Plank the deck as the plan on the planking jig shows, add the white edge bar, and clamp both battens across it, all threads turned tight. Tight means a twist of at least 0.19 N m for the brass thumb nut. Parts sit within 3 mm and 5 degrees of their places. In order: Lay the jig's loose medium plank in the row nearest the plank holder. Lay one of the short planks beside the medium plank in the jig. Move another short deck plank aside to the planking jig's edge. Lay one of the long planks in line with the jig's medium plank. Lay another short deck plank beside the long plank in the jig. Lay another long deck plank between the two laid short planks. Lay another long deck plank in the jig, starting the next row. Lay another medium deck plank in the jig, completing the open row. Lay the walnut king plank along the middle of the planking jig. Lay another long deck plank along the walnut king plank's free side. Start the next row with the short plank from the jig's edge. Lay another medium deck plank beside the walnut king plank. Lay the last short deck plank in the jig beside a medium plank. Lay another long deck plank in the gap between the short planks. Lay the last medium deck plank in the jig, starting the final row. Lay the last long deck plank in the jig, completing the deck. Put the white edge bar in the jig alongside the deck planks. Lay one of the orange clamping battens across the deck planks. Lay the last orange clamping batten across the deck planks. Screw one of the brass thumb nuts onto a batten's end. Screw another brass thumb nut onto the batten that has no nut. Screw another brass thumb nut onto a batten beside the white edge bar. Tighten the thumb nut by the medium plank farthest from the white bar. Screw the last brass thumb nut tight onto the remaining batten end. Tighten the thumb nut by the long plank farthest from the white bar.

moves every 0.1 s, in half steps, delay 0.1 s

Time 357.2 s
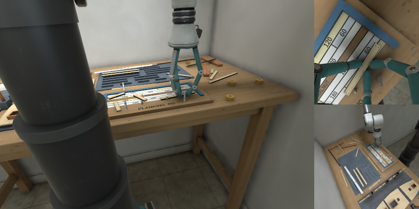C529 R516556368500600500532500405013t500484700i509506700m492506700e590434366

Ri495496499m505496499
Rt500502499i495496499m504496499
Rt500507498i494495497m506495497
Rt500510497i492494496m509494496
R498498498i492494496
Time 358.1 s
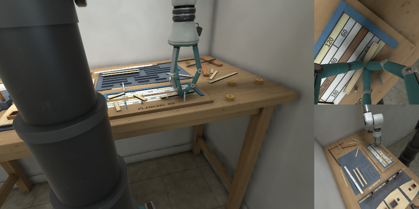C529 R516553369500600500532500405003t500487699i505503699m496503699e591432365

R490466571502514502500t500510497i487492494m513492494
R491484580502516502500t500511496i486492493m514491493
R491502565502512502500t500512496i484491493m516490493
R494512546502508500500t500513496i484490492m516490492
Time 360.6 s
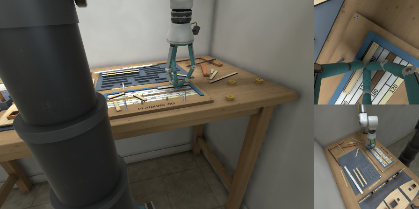C529 R514555386497599510522511403002t500487699i504503699m496503699e589433368

hold
hold
R500498500
hold
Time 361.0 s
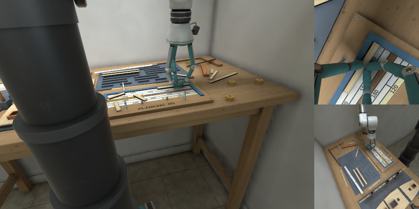C529 R514555387497599510522510403002t500488699i504503699m496503699e589434368

hold
Rt500510496i487492493m513491493
Rt500503498i497498497m503498497
Rt500495500i509505500m490505500
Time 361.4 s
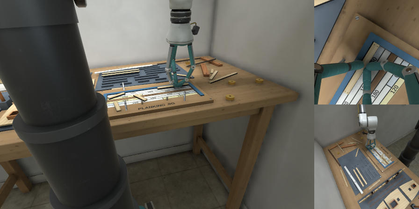C529 R514555387497599510522510403003t500488698i504503698m496503699e589434368

Rt500492501i514507501m486507501
Rt500491502
Rt500496501i506503501
hold
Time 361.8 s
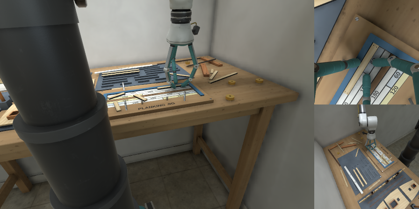C529 R515555387498599510522510403029t500479700i518510699m482510699e589434368

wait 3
R497488495500502500500
R493474493500504500500
R478458485500516498500
R455450474498536498500
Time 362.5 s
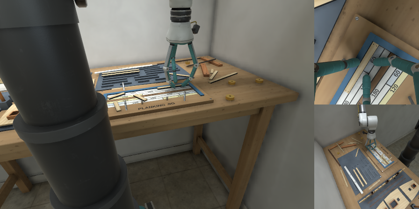C529 R514553386498599510520510403029t500479700i518510699m482510699e589433368

R430456462494558499500
R413474456492576501500
R404488451490588501500
R400496448490592503500e436580542
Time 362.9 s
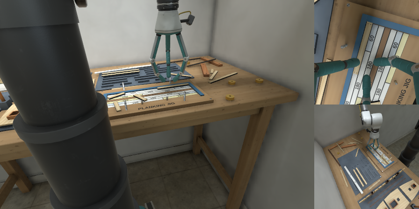C529 R502547380501600507485507401029t500479700i518510699m482510699e582443374

R404498449492588503500
R408498449494580503500
R423504455495562503500
R442512466498542502500
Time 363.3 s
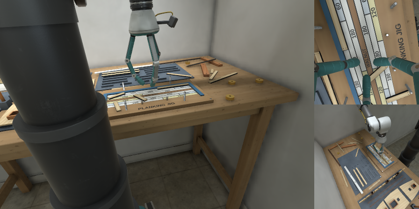C529 R486547371501600501438501422029t500479700i518510699m482510700e570457379

R464516481500524502500
hold
hold
hold
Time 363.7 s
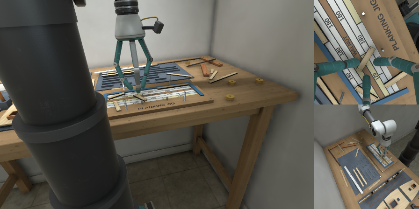C529 R480549368500600500427500432029t500479700i518510699m482510700e566462379

hold
hold
R499508496
R499516496
R501524496
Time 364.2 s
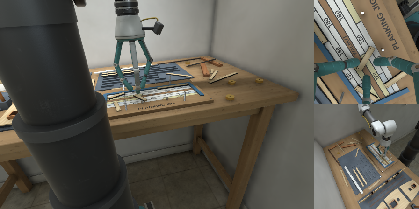C529 R480550368500600500427500432029t500479700i518510699m482510700e566462379

R500524498
R498522498
R498518498
R498514498
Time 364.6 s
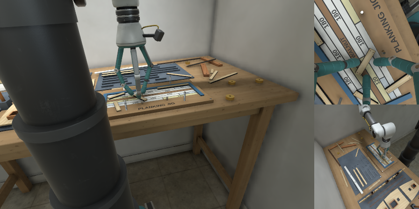C529 R480554368500600500427500432029t500479700i518510699m482510700e566464378

R498510498
hold
hold
hold
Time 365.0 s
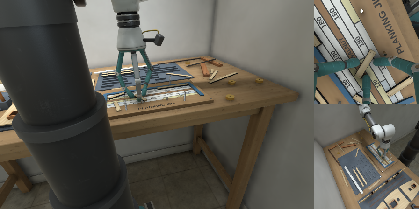C529 R480556368500600500427500432029t500479700i518510699m482510699e566464378

Rt500505500i496498500m504498500
hold
Rt500505500i496498500m504498500
Rt500505500i496498500m504498500
Rt500505500i496498500m504498500
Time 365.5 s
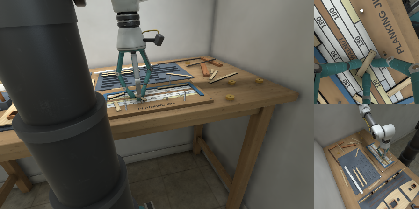C529 R480556368500600500427500432019t500485700i514508699m487508699e566464378

Rt500500499i496498500m504497500
Ri496497500m504497500
Ri496497500m505497500
Rt500499500i496497500m505497500
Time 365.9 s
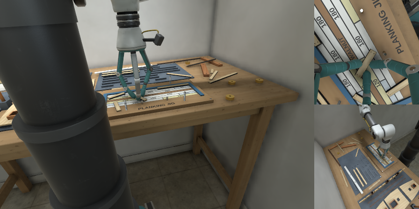C529 R480556368500600500427500432013t500484699i509506700m491506700e566464378

Ri495497500m505497500
Ri495496499m505496499
Ri495496499m505496499
Rt500505498i494496497m506496497
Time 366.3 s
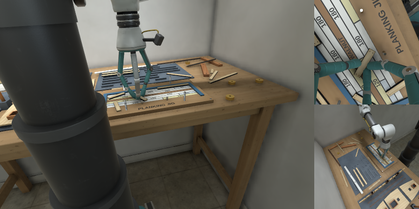C529 R480556368500600500427500432008t500482700i505503700m495503700e566464378

Rt500508498i492495496m509494496
R500490498m508495496
R504474499500498500500
R519460507500486498500t500505499i491496497m509495497e525462507
R546454516502466498500t500506498i490495496m510495496e546434504
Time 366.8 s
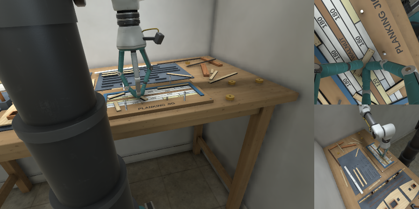C529 R480554368500600500428500431003t500486698i505502699m496502699e567462378

R573460526505444497500t500507498i488494495m512494495
R594476533506424499500t500508497i487493494m513493494
R604488536508412499500t500509497i486493494m514492494
R608496539508406499500t500510497i484492493m515492493
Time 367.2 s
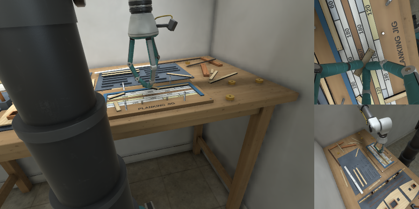C529 R494548373500600503456503410003t500486698i505502699m496502699e580446375

R604498536508410499500t500511496i484491492m516491492
R600498536508420501500
R584502532506438501500
R561510524504458501500
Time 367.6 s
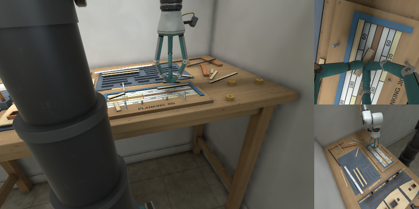C529 R512548381497600507507507401002t500486698i504502699m496502699e591430366

R537514513502476500500
hold
R504502501
hold
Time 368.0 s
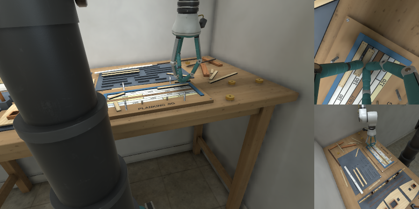C529 R518550383496600508521509403002t500486698i504502699m496502699e593427363

hold
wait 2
R496510497498498500500
R496522497
R496526497496500499500
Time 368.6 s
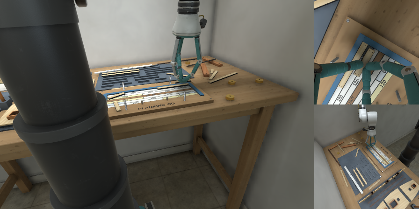C529 R518551383496600507522508403002t500486698i504502699m496502699e592428364

R498522498
R502514498501500496500
R502508498503500494500
R500502502
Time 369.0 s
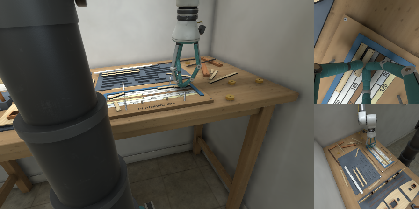C529 R519555383497600506522507403002t500486698i504502699m496502699e591431365

R497500504
hold
hold
hold
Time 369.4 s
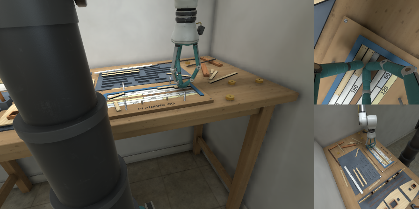C529 R518555384498600507522507403002t500487698i504502699m496502699e591431366

hold
hold
R500498500
hold
hold
hold
R500498498
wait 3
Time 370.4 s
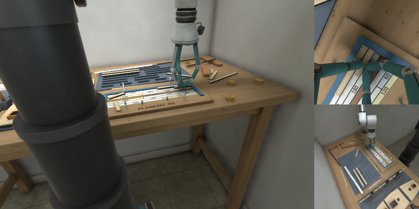C529 R519555384498600507522507403002t500487698i504502699m496502699e591431366

Rt500509497i486492494m514492493
Rt500503499i496498497m504498497
Rt500496501i509505500m492505500
Rt500493502i514508501m487508501
Rt500492501
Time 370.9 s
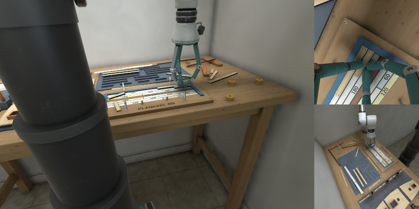C529 R519555385498600507522507403015t500484699i511506699m489506699e591431365

Rt500493501
hold
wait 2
R498498498
R496490497t500500501
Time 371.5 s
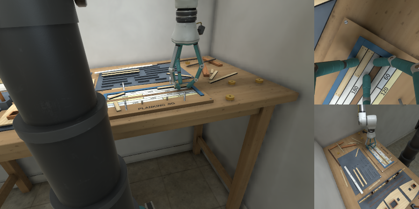C529 R519555385498600507522507403029t500478699i518510699m483510700e591431365

R493476495
R477460491500496500500t500501500
R452452485500490500500t500501499
R418456477500484500500
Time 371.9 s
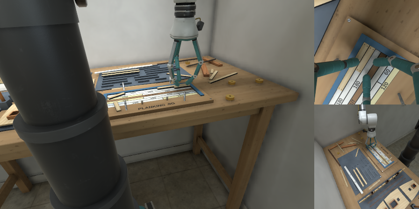C529 R516550384498600507524507403028t500479700i518510699m483510700e591431366

R385472470500476500500e450558558
R363488467500470500500
R353496466502466500500
R354498464502466500500
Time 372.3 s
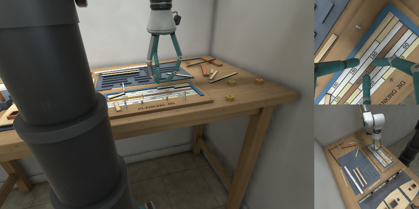C529 R494547378497600507540508409028t500479699i518510699m483510700e579444378

R356498462502468500500
R363498465502470500500e383578561
R377498469502476500500e390562550
R403502475502482500500
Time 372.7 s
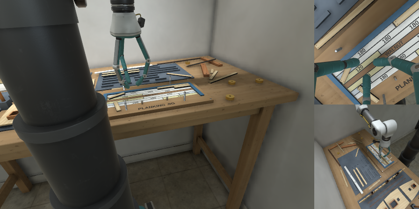C529 R469547373495600507556509417028t500479699i518510699m483510700e557460389

R432510481500488500500
R457514486
R479512493
hold
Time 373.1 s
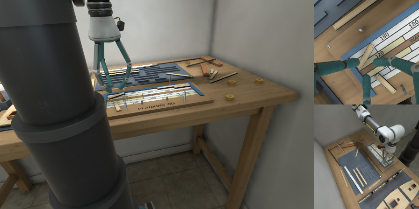C529 R460549370495600507560508421028t500479699i518510699m483510700e547465391

R498500498
hold
hold
R498506498
R498516498
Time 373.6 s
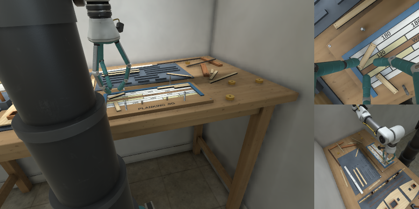C529 R460549370495600507560509421028t500479699i518510699m483510700e548465391

R498524498502500502500
R500524498
R500522500
R498518500
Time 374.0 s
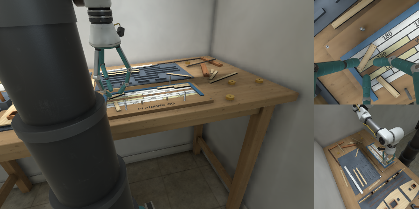C529 R460553370494600507560510421028t500479699i518510699m483510700e548467390

R498514500
R498510498
hold
Rm499501500
